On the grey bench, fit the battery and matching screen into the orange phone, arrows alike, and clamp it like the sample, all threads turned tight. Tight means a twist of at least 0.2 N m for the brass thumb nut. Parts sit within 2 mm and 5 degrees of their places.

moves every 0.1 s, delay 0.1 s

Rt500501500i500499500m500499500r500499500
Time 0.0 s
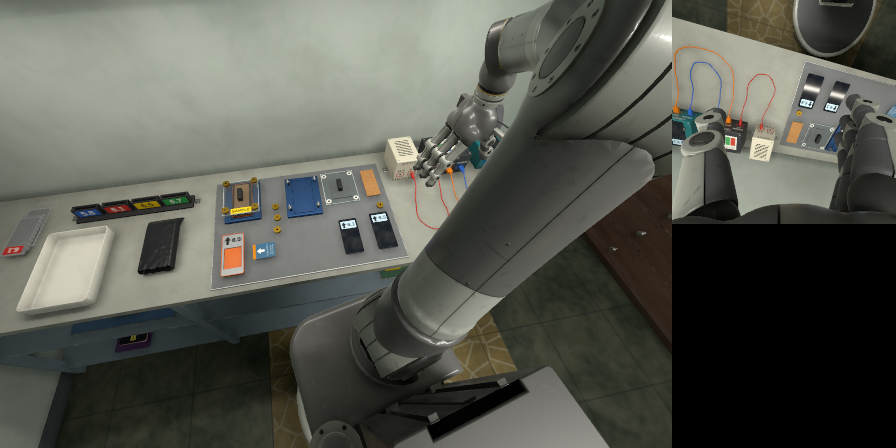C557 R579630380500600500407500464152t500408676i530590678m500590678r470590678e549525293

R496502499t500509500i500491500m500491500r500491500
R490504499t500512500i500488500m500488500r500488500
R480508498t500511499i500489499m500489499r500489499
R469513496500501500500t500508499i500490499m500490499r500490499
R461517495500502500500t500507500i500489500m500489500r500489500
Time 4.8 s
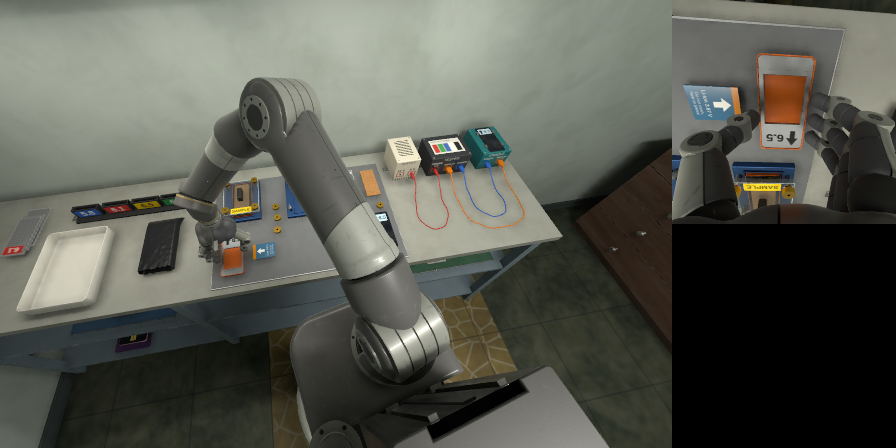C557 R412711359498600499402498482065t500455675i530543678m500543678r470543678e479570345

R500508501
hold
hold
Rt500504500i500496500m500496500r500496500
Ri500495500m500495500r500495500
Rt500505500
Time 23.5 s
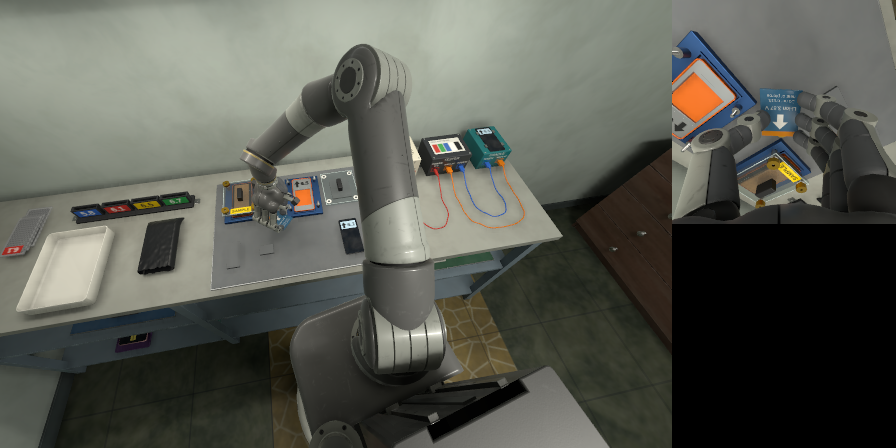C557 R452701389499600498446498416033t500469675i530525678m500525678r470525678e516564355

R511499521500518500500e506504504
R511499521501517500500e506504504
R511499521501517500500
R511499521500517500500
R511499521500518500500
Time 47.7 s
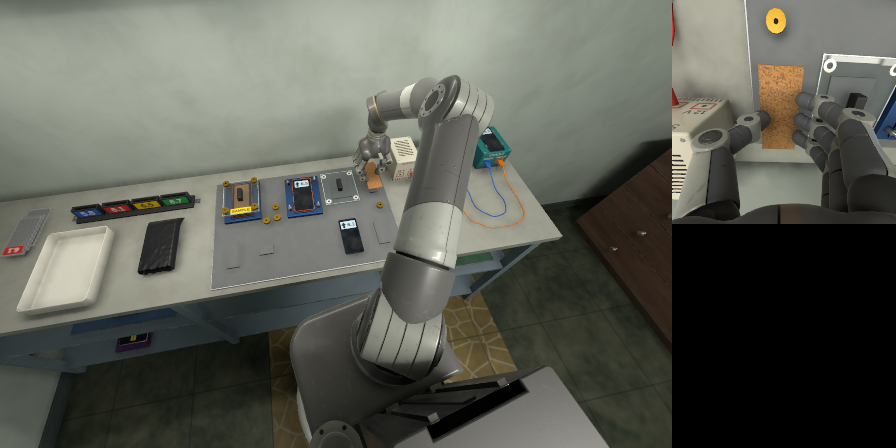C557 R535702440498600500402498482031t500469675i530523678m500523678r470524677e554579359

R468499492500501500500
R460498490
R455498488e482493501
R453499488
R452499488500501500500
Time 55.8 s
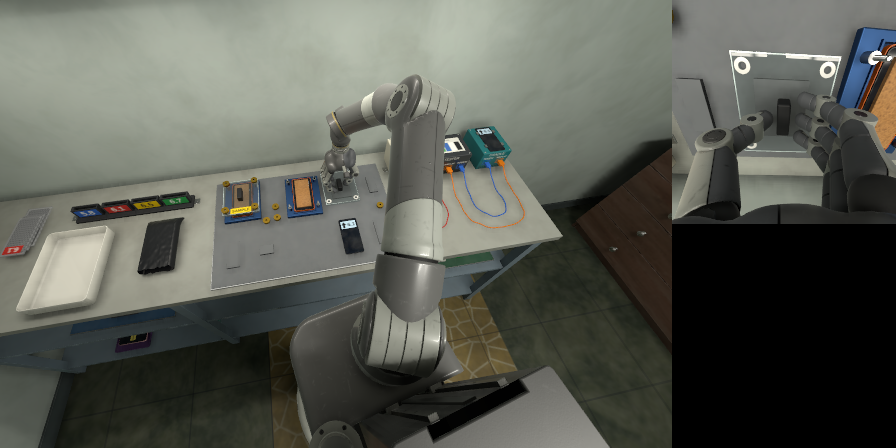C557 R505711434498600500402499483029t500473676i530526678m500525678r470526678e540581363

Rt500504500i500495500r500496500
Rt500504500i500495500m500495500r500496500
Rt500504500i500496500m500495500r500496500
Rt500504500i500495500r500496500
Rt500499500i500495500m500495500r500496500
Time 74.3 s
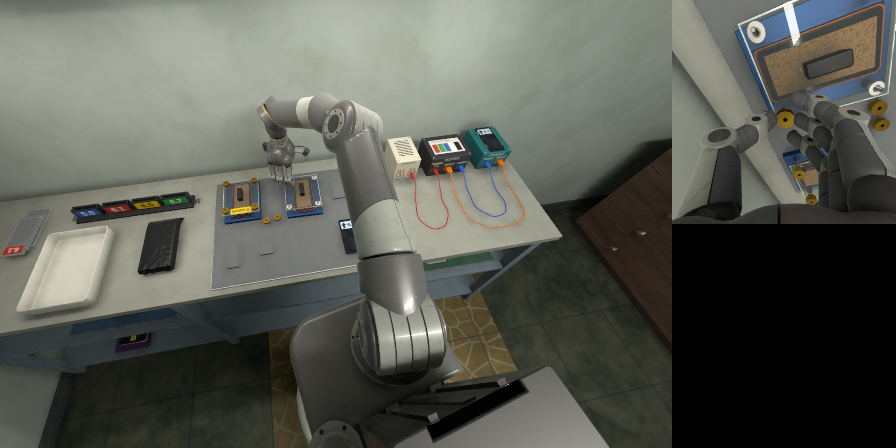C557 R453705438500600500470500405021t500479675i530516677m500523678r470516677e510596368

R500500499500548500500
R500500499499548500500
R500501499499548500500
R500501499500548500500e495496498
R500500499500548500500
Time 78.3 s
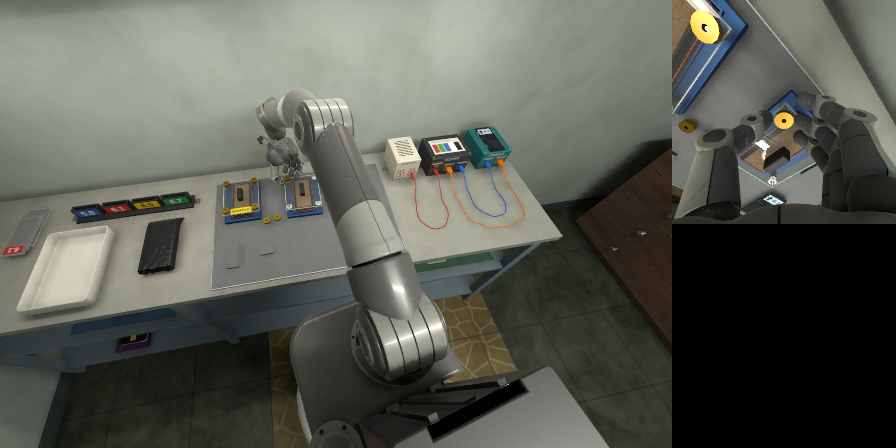C557 R453706438500600500551500586030t500473676i530525678m500526678r470525678e496589362

R500500500500450500500
R500500500500450500500
R500500500500450500500e512505505
R500500500500450500500
R501500500500450500500
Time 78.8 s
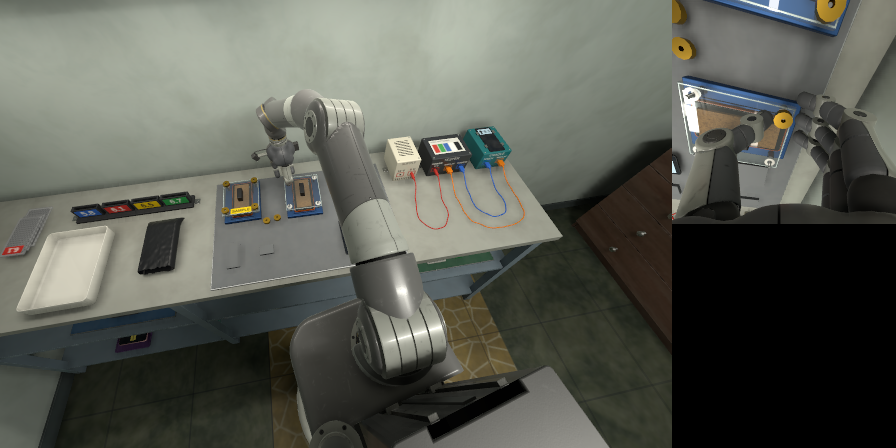C557 R453706438500600500449500586030t500473676i530525678m500526678r470526678e502591365

R500500500500449500500
R500500500500449500500
R500500500500450500500
R500500500500450500500
R500500500500450500500
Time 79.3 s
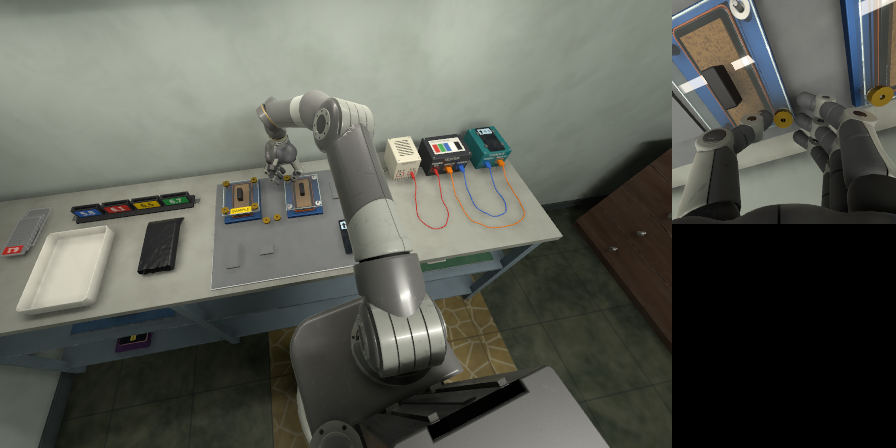C557 R453706438499600500401499515030t500473676i530525678m500526678r470526678e505592366

R500500500500451500500
R500500500500452500500
R501500500501452500500e509505504
R500500499501452500500
R500500500500452500500
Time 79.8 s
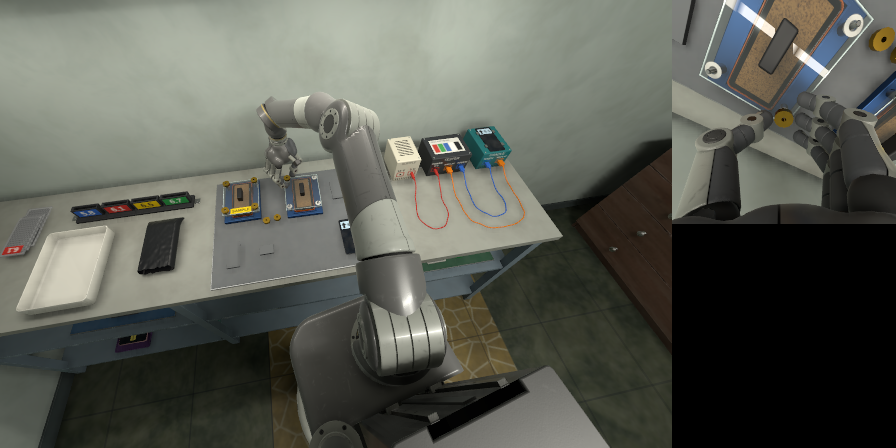C557 R453706438499600500437500422030t500473676i530525678m500526678r470526678e510595367

R499500500500452500500t500505500i500495500m500495500r500495500
R500500500500452500500
R500500500500457500500t500505500i500495500m500495500r500495500
R500500500500475500500t500501500i500500499m500500499r500500499
R500500500500492500500t500503498i500499499m500498499r500499499
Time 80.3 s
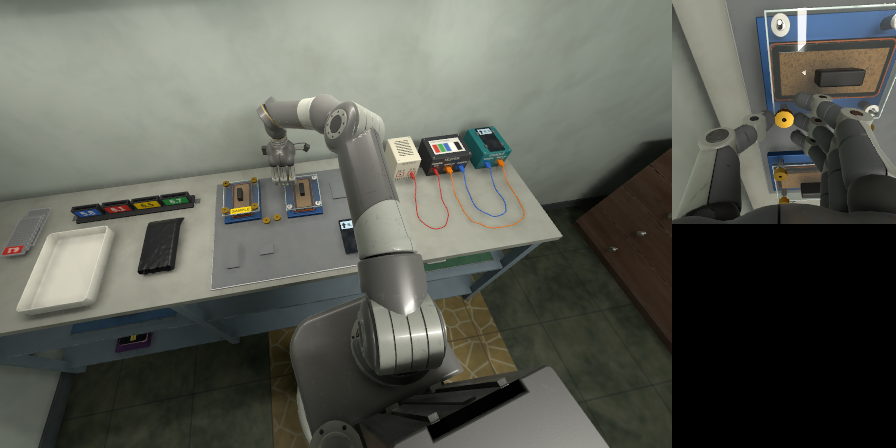C557 R453706438499600500513500401023t500476676i530521678m500522678r470521678e511597368

Rt500507497i500498499m500496498r500498499
Rt500508497i500497499m500495499r500497499
R500500499500505500500i500497499
R500499499500523500500t500507498m500494499r500498500
R500499499500540500500
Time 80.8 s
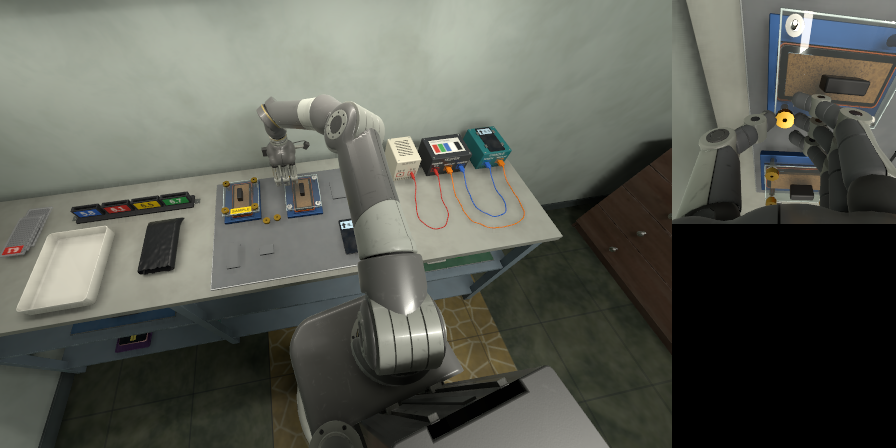C557 R453706438500600500517500401022t500478675i530518677m500523678r470519677e511597368

R500500499500547500500i500499500e498497499
R500500499500549500500t500508498m500494498r500499500
R500499499500549500500i500499500r500499500
R499499499500549500500i500499500m500493498
R499500499500549500500r500499500
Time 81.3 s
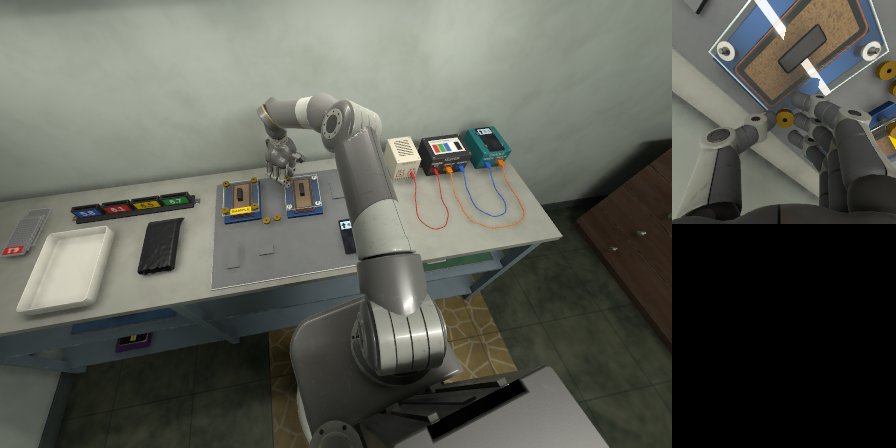C557 R453706438500600500437500423021t500478675i530517676m500522678r470517677e509595367

R499500499499548500500i500499500r500499500e496499498
R499499499499548500500t500508497i500499500
R499500499500549500500r500499500
R499500499500549500500m500492498
R498499499500550500500
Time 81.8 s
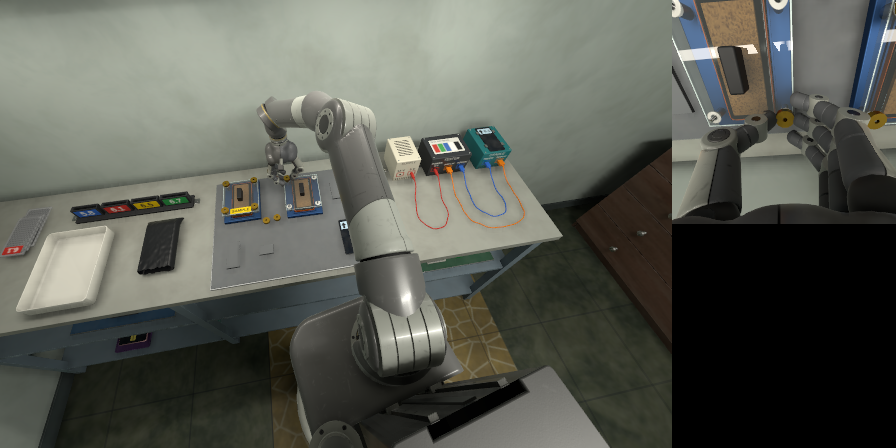C557 R454706438500600500400500505021t500478675i530516676m500522678r470516677e506593366

R498499500500550500500
R498499500500551500500e495498498
R498499500500551500500
R499500500500551501500
R498499500500550500500
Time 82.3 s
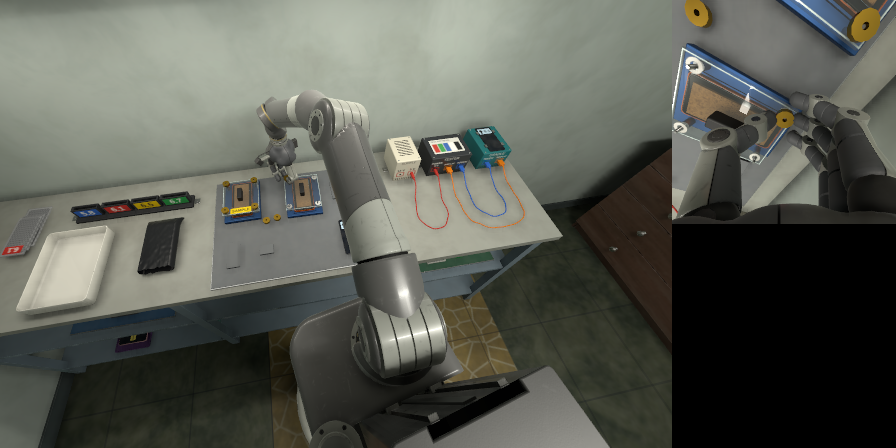C557 R453706437500600500448500585021t500478675i530516676m500522678r470516677e502591365

R498499501500550500500
R499499501500551500500
R499499501500551500500
R499500501500551500500
R500499501500550500500
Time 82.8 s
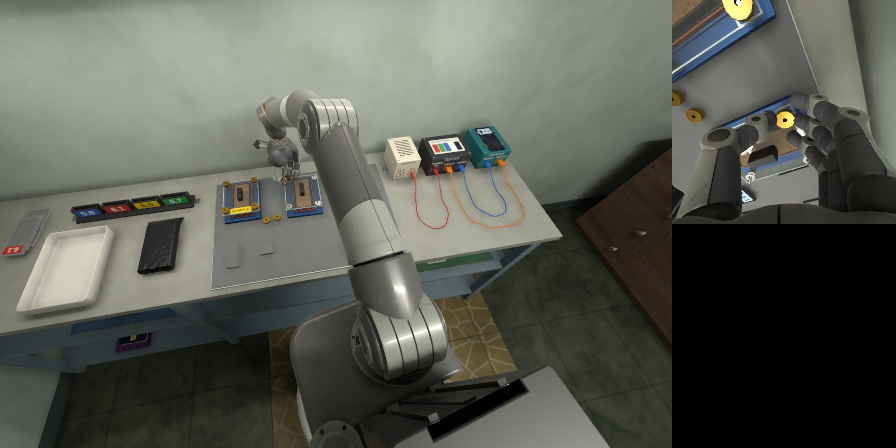C557 R453706437500600499542501591021t500478675i530516676m500522678r470516677e497589362

R500499501500550500500
R500499501500551500500e492498496
R500499501500551500500
R500499501500550500500
R501499501500550499500
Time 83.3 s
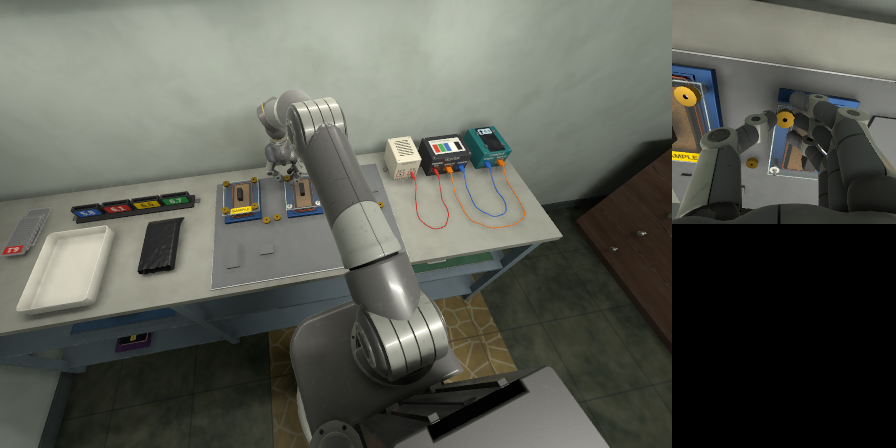C557 R453706437499600500599501516021t500479675i530516676m500522678r470516677e491588360

R500499500500550500500
R501500500500551500500t500504499m500496499e492499496
R501499500500551500500t500499500m500499500
R501499500500537500500t500498500i500502500m500502500r500502500
R500500499500515500500t500497500i500503500m500503500r500504500
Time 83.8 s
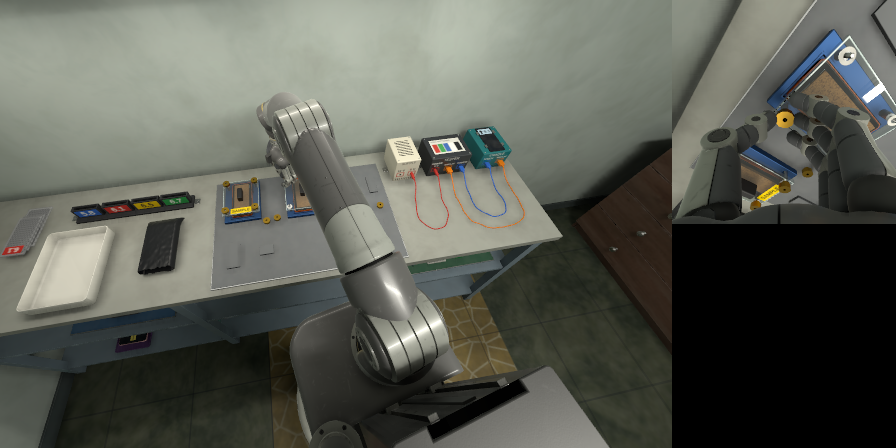C557 R453706438499600500568500427022t500478676i530516676m500523679r470516677e485588357

R500500499500490500500t500496500i500505500m500504500r500505500
R500500500500466500500
R500500500500453500500t500498500i500504501m500501500r500504501
R500500500500449500500t500499500i500504501r500504501
R500500500500449500500t500499500i500504501m500499499r500504501
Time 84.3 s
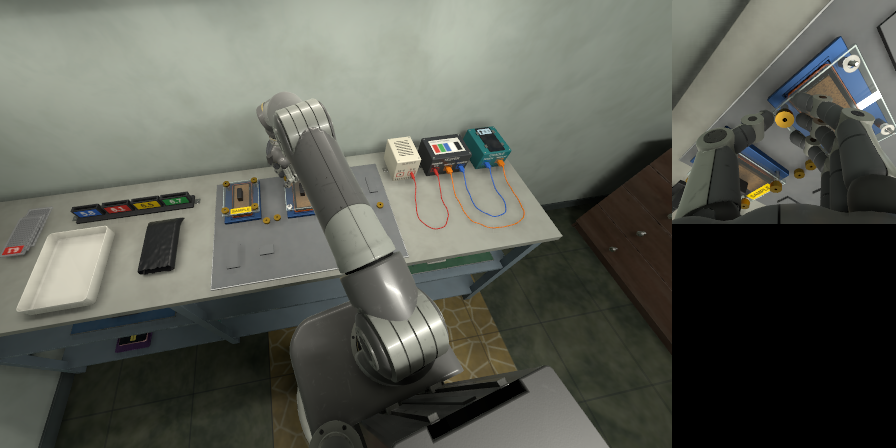C557 R453706438500600500591500459030t500473676i530521677m500527679r470521677e488588359

R501500500500450500500i500503501
R500500499500450500500i500502501r500502500
R500500500501449500500e514500506
R500500500500449500500r500501500
R501500500500450500500i500501500
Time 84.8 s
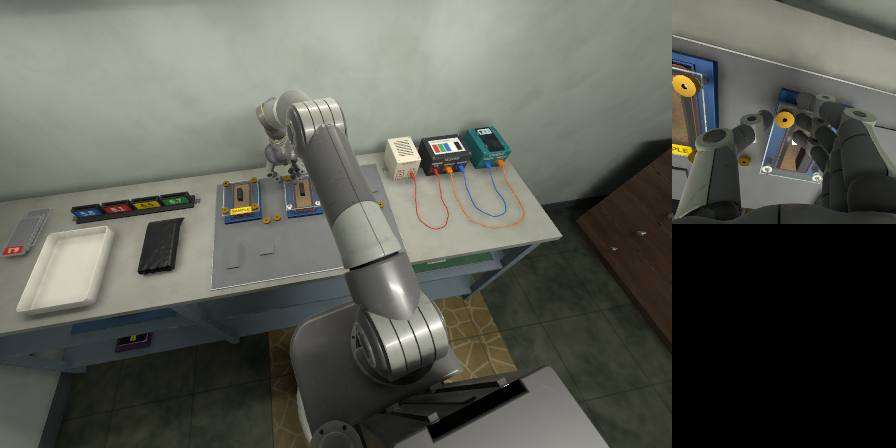C557 R453706438500600500584500554030t500473676i530525678m500526678r470525678e494589361

R500500500500450500500
R499500499500450500500
R500500500500450500500
R500500500500450500500
R500500500500450500500
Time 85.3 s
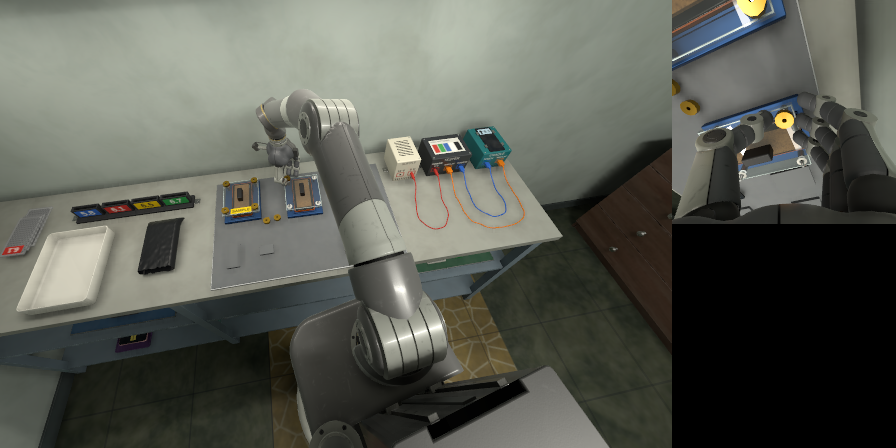C557 R453706438500600500513500599030t500473676i530526678m500526678r470525678e498590363

R500500500500449500500
R501500500500449500500e512505505
R501499500500450500500
R500500500500450500500
R499500500500450500500
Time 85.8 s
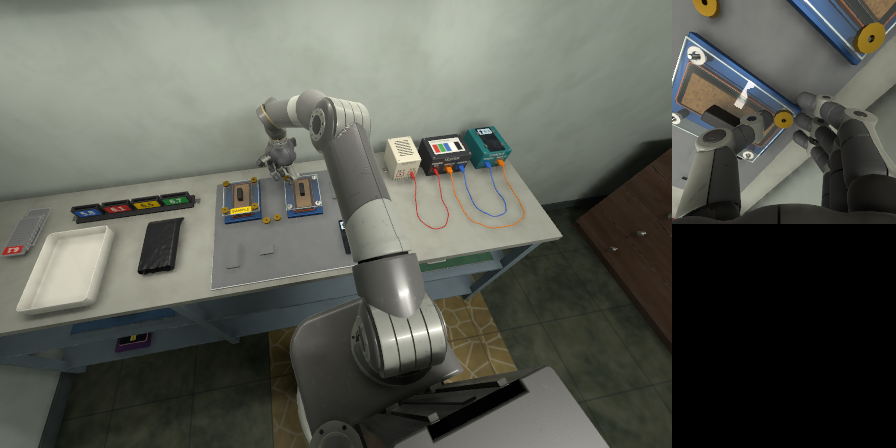C557 R453706438500600500425500566030t500473676i530526678m500526678r470525678e504591365

R500500500500450500500
R501500500500449500500
R500500500500450500500
R500500500500451500500
R500500500500452500500
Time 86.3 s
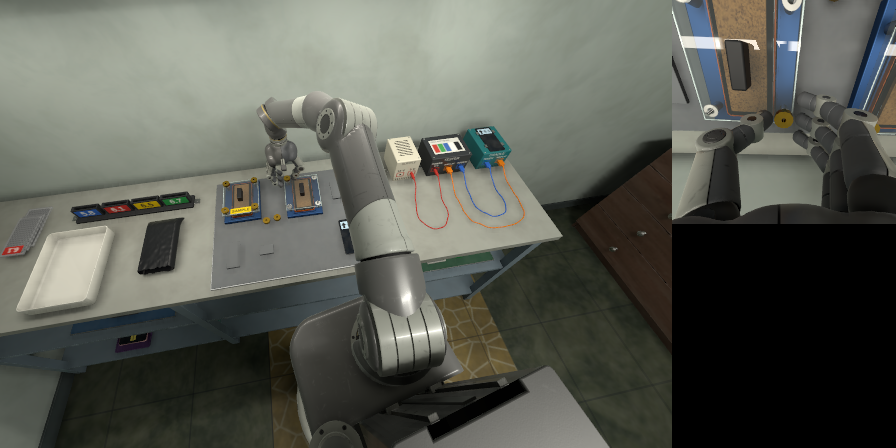C557 R453706438499600500403499475030t500473676i530526678m500526678r470525678e507593366

R500500500500452500500e507505502
R500500500501452500500
R500500500501452500500
R500500500500452500500t500505500i500495500m500495500r500496500
R500500500500452500500
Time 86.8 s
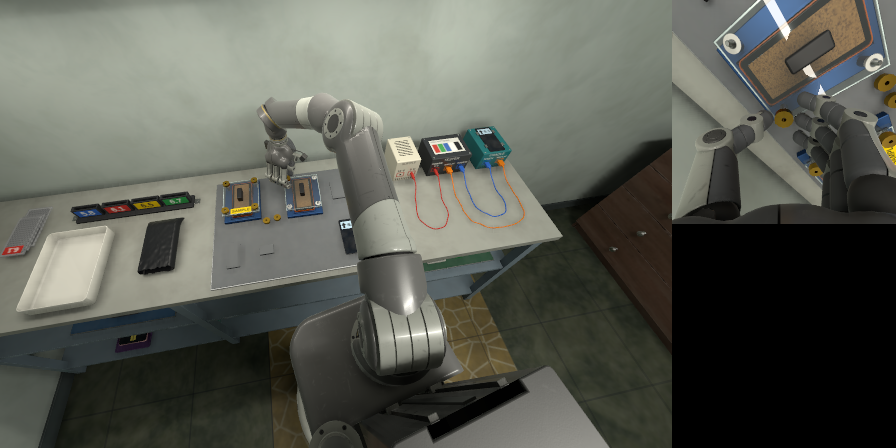C557 R453706438499600500471500404030t500473676i530526678m500526678r470525678e510596368

R500500500500458500500i500495500r500496500
R500500500500477500500t500504500i500496500m500500501r500496500
Rt500503499i500499500m500499500r500500499
Rt500506497i500499499m500496498r500499499
R500500499500500500500t500508496i500498498m500493497r500498499
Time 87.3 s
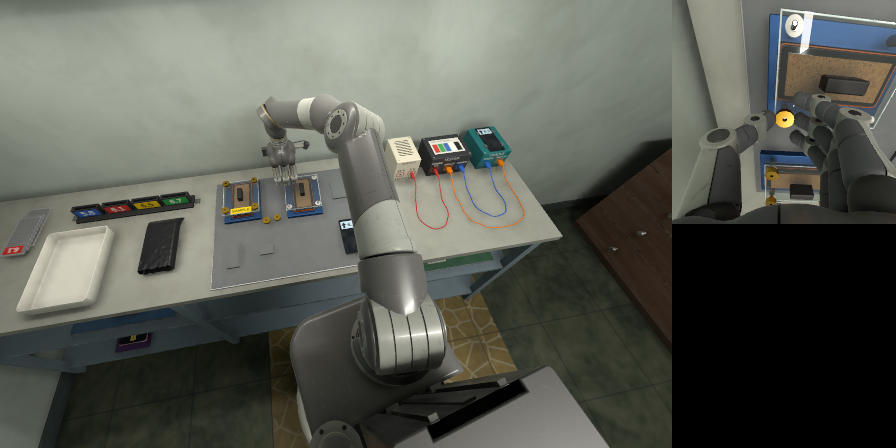C557 R453706438499600500519500402023t500477676i530520678m500523679r470520678e511597368

R500500499500506500500t500508497m500494498
R500499499500525500500i500498500m500494499r500497500e501499500
R500499499500541500500t500508498
R500500499500548500500i500499500m500494498
R500499499500549500500i500499500m500493498
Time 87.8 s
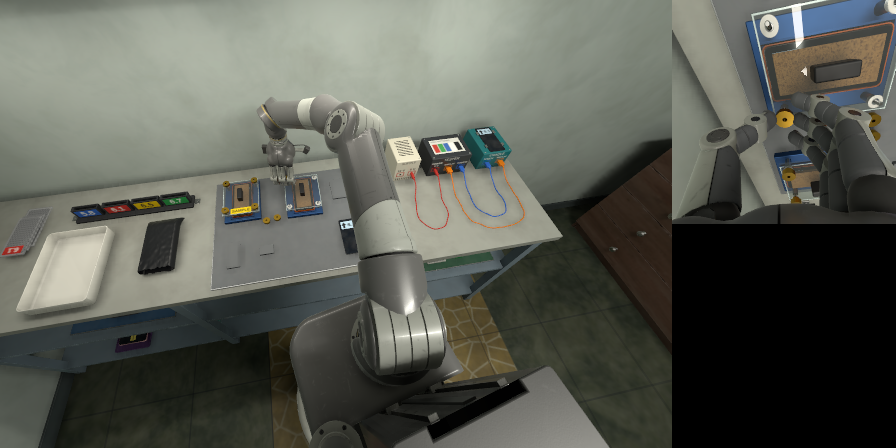C557 R453706438499600500476500403021t500478675i530517677m500522678r470517677e510596367

R500499499500549500500i500498500r500499500
R499500499499549500500t500508497e495498498
R499499499499549500500
R499499499500549500500
R499499499500550500500m500492498
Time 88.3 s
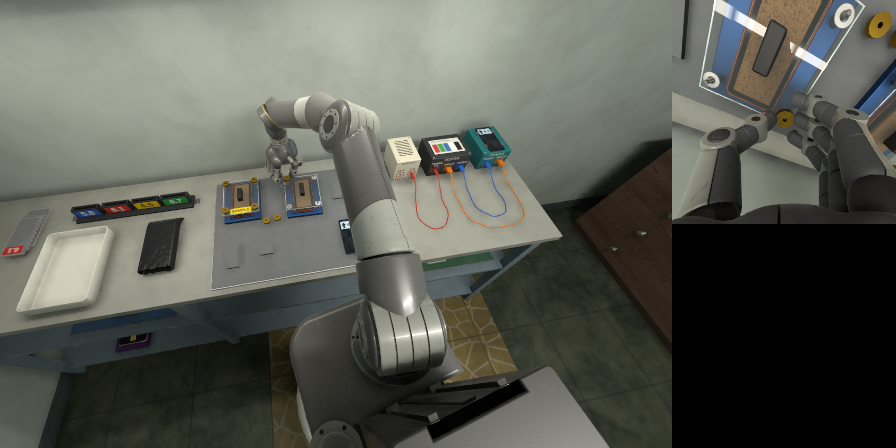C557 R453706438500600500412500453021t500478675i530516677m500522678r470516677e508594367

R499499499500550500500t500509498e496497498
R498500499500551500500
R498499499500551500500
R498499500500551500500
R498500500500551500500t500508497
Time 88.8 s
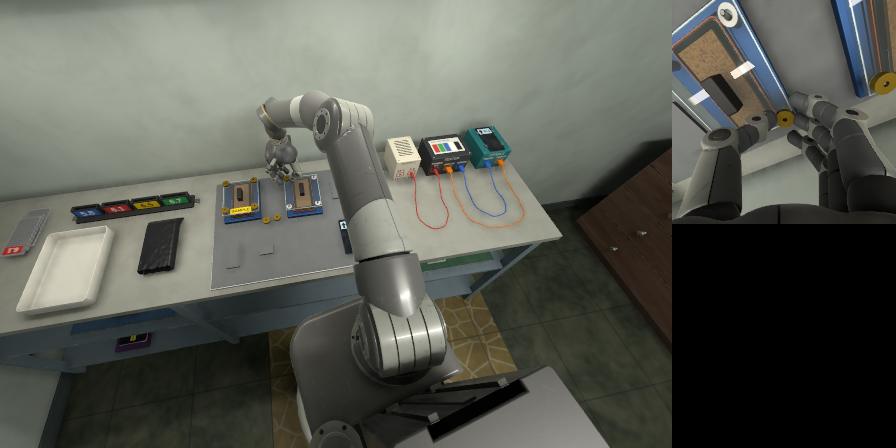C557 R453706438500600500411500546021t500479676i530515677m500522678r470516677e504592365

R498500500500551501500t500507497i500501500m500493498
R498500501500551501500r500501500
R499499501500551500500t500506498
R498499501500551500500t500507498e493497497
R499499501500551500500t500509497i500499500m500492498r500499500
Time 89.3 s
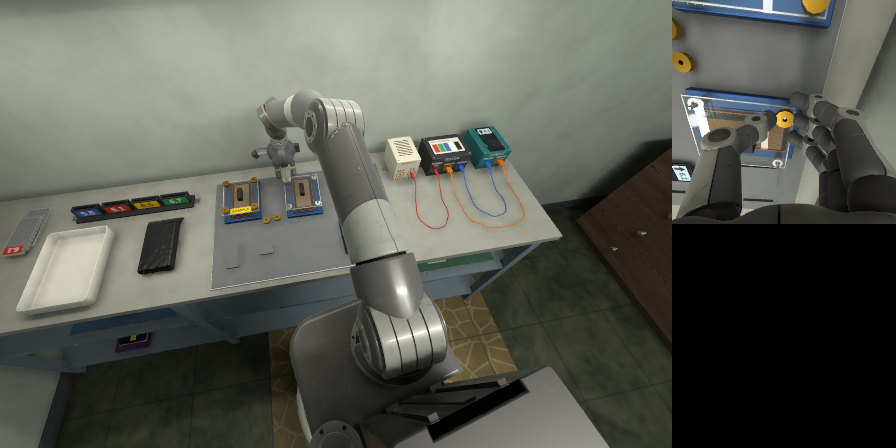C557 R453706437500600500488500599021t500478676i530516677m500522678r470517677e499590364

R499499501500551500500
R499499501500551500500
R499499501500551500500m500491497r500499500
R500500501500551500500
R500500501500551500500t500507498
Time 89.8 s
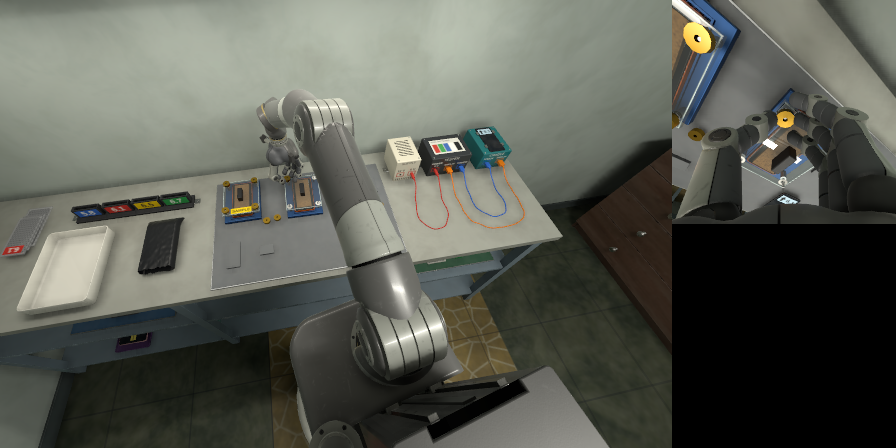C557 R453706437500600499582501558020t500479676i530515677m500523679r470516677e493589361

R500499501500551500500t500506498m500492498e491498495
R501499501500550500500r500501500
R501500501500550500500i500501500m500493498
R501500500500550499500t500505498
R501499500500550499500t500502499i500501500m500497499e491500496
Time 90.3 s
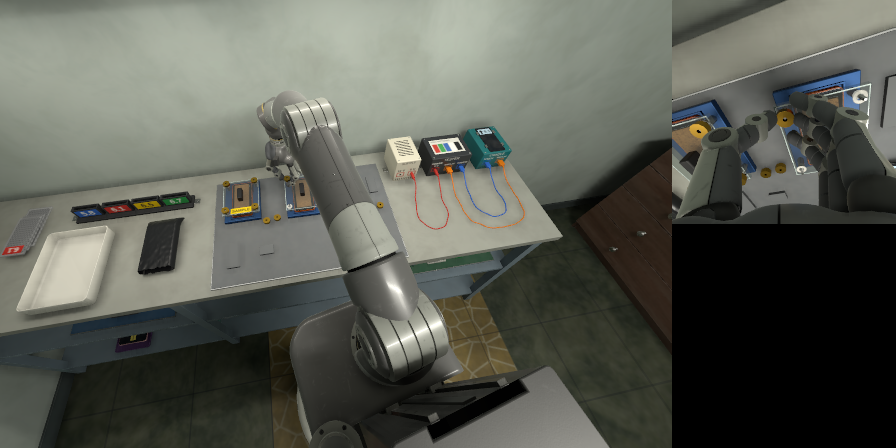C557 R453706438499600500596501474021t500479676i530515677m500523679r470516677e489588359

R501500500500549500500t500499500m500501500
R501500500500533500500t500498500i500501500m500502500r500501500
Rt500497500i500503500m500503500r500503500
R500500500500485500500t500497500i500504500m500504500r500504500
R500500499500462500500t500496500i500507501m500503500r500506501
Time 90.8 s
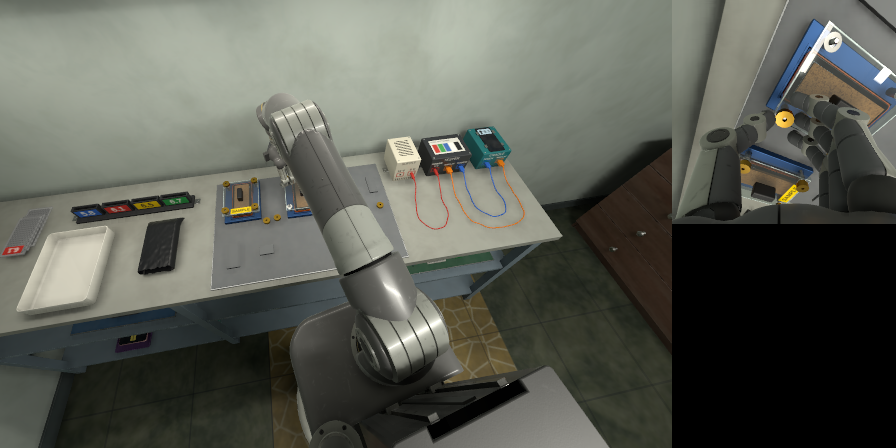C557 R453706438500600500561500421026t500476676i530518677m500525679r470518677e486589357

R500499500500451500500i500506501m500501500r500506501
R499499500500449500500i500505501
R500500500500449500500m500499500
R500500500500449500500m500499499r500502500
R501500500500450500500i500501500
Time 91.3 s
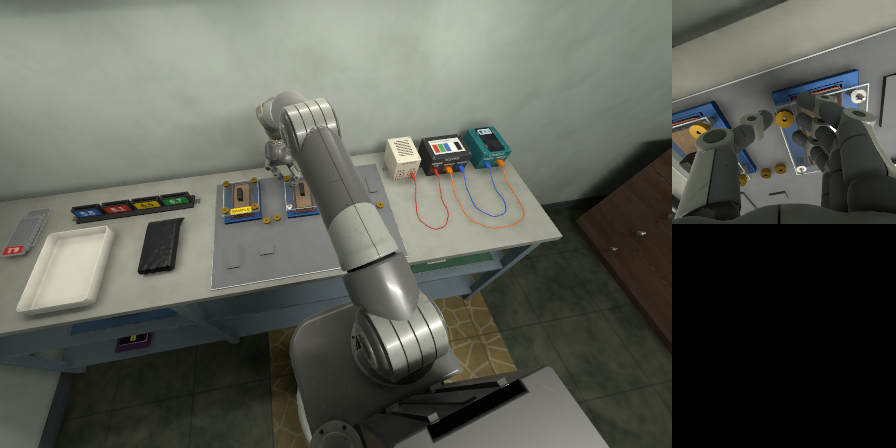C557 R453706438500600500600500493031t500472676i530524678m500527679r470524678e490588359

R500500500500450501500e514501506
R500500500500450501500
R500500500500450500500
R500500499500450500500
R500500499500449500500
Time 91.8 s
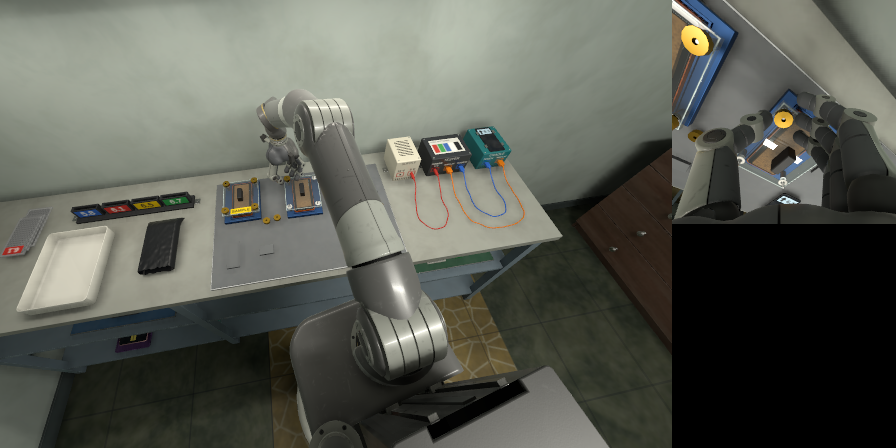C557 R453706438500600500554500584030t500472676i530525678m500526678r470526678e497589362

R501500500500449500500
R500500500500450500500e512505505
R500500500500450500500
R500500500500450500500
R500500500500450500500
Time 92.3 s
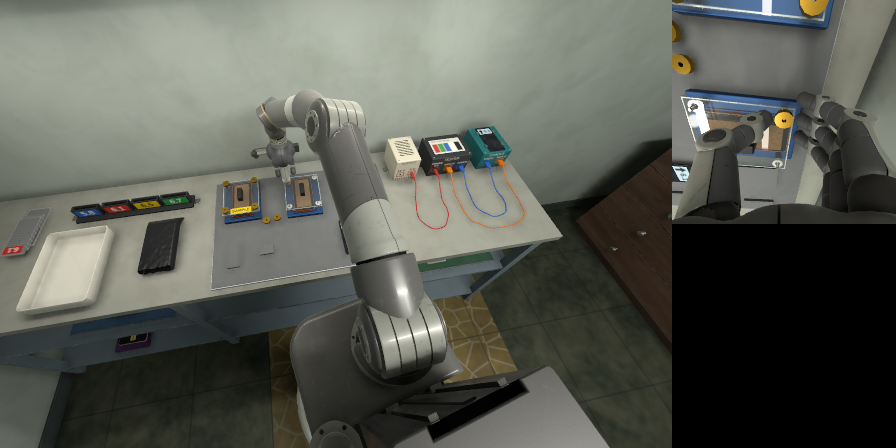C557 R453706438500600500470500595030t500472676i530525678m500526678r470526678e501591364

R500500500500450500500
R500500500500449500500
R500500500500449500500
R500500500500451500500
R500500500500452500500
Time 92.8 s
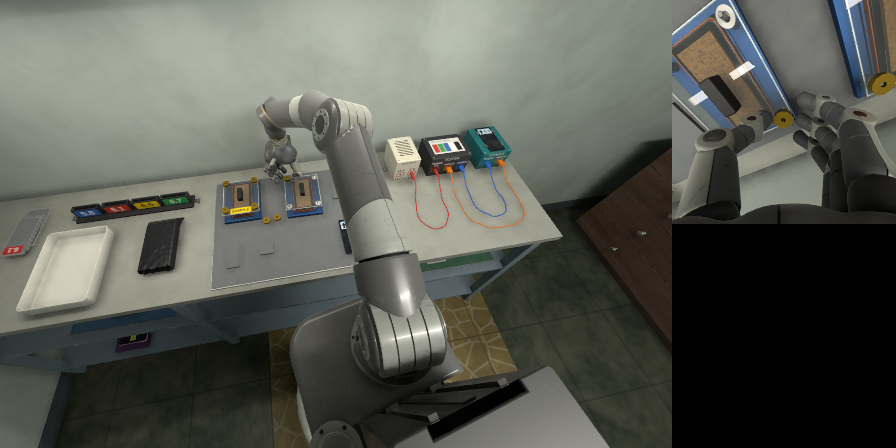C557 R453706438500600500404500528030t500472676i530525678m500526678r470526678e505592366

R500500500500452500500e509504502
R500500500500452500500
R501500500500452500500
R500500500500452500500
R500500500500452500500
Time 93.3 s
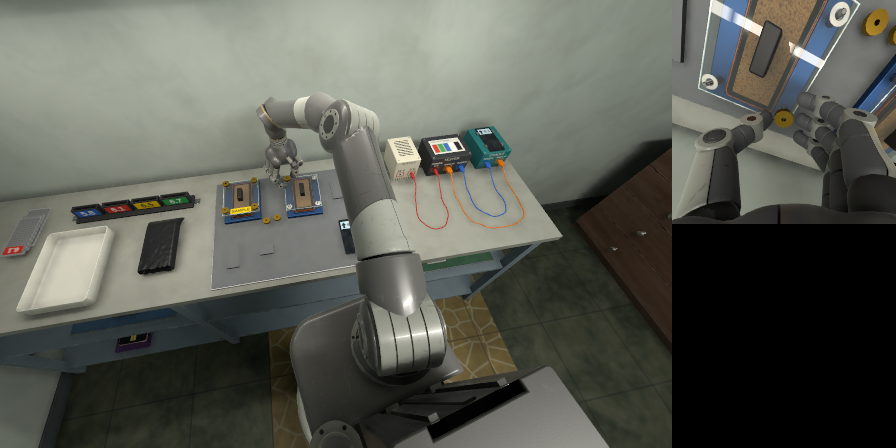C557 R453706438500600500420500440030t500472676i530525678m500526678r470526678e508595367

R500500500500452500500
R500500500501452500500t500506499i500495500m500495500r500496500
R500500500501452500500e508504502
R500499500500460500500t500505500i500495500
R500500500500479500500t500501500i500496500m500496500r500496500
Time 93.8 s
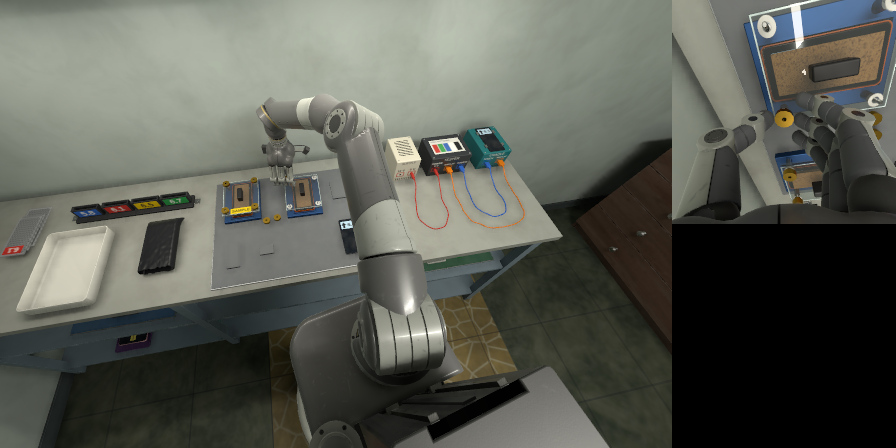C557 R453706438500600500509500400023t500476676i530521678m500522678r470523678e512597368

R500500500500494500500t500501500i500500499m500499500r500501500
Rt500505498i500499499m500497499r500499500
R500500500t500509497i500498499m500495498r500498499
R500500500500508500500i500497499r500497499
R500500499500527500500t500509497i500497499m500494498r500497499
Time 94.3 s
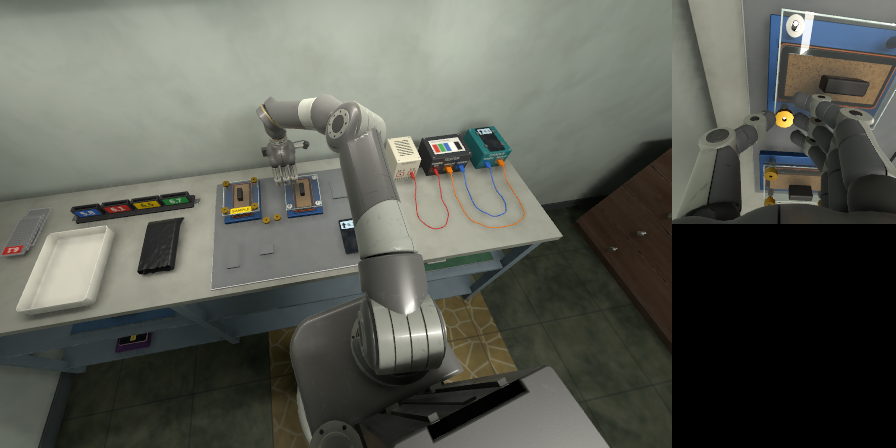C557 R453706438500600500520500402022t500477675i530519677m500522678r470521678e512597368

R500500499500542500500m500493498
R500500499500548500500i500498500r500498500
R500500499500549500500
R499499499500548501500
R499499499500548501500e498497500
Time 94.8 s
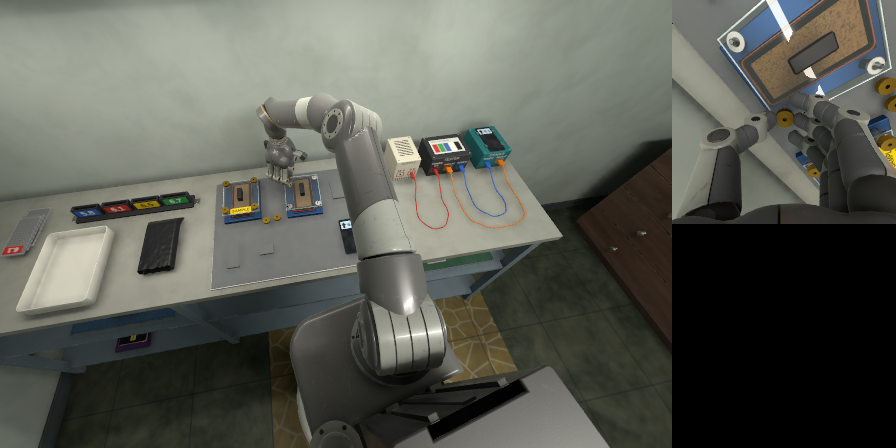C557 R453706438500600500448500414021t500478675i530516676m500522678r470518677e509595367

R499500499499548500500
R499500499499548500500m500493498
R499499499500548500500
R499499499500548500500
R499500499500549500500
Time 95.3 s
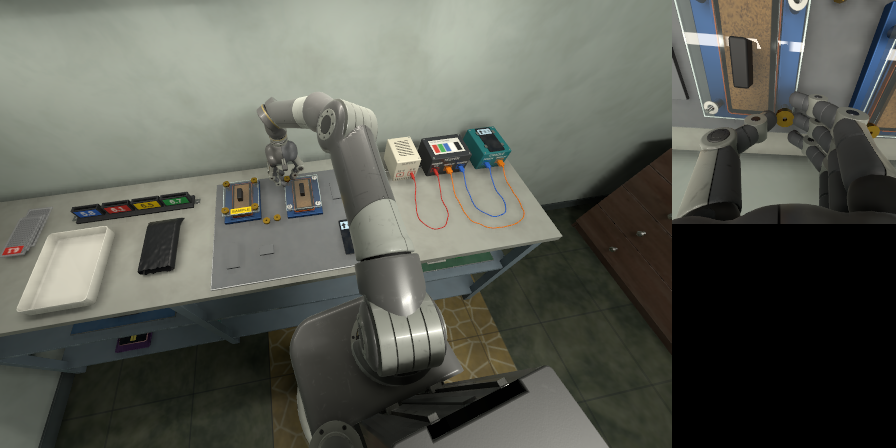C557 R454706438500600500400500499021t500478675i530515676m500522678r470517677e506593366

R498499500500550500500m500492498e496497497
R498499500500550500500
R499500500500550501500
R499499500500550500500
R498499500500551500500m500493498
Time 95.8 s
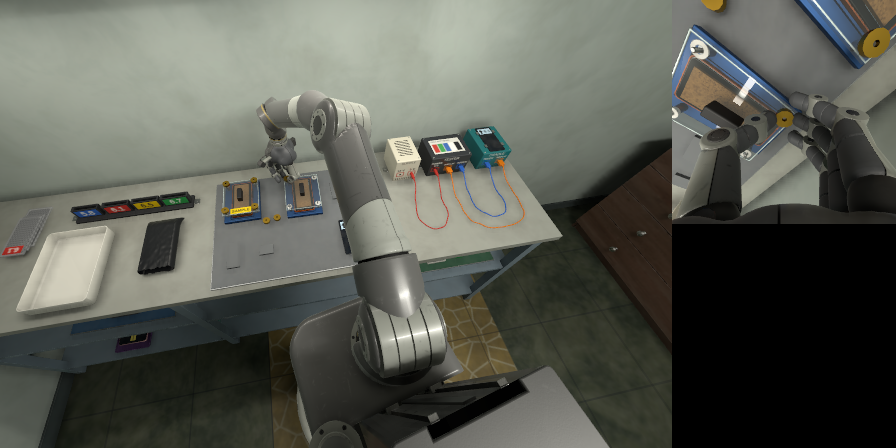C557 R454706438500600500435500576020t500478675i530515676m500522678r470517677e503591365

R499500501500551500500i500499500r500499500
R499499501500550500500
R499499501500550500500m500492498
R499500501500550500500e495498497
R500500501500550500500
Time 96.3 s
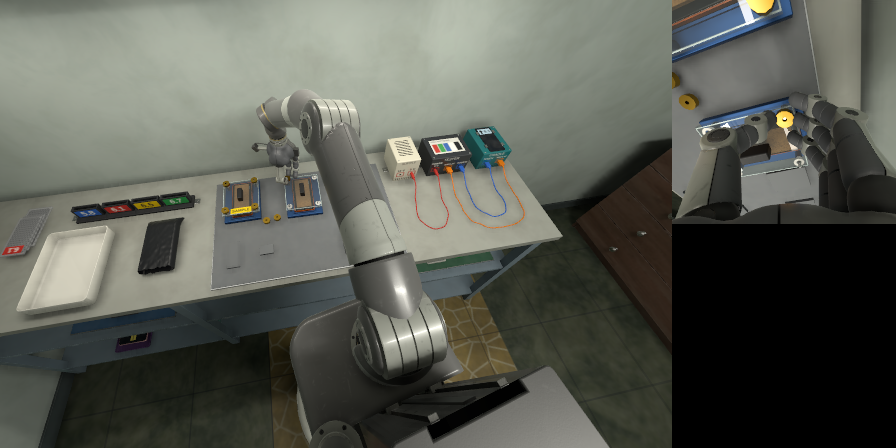C557 R453706437500600500526500596021t500478675i530515676m500522678r470516677e498590363

R500500501500551500500t500508498
R500500501501551500500
R501500500500550500500m500491497
R501500500500550500500
R501500501500551500500
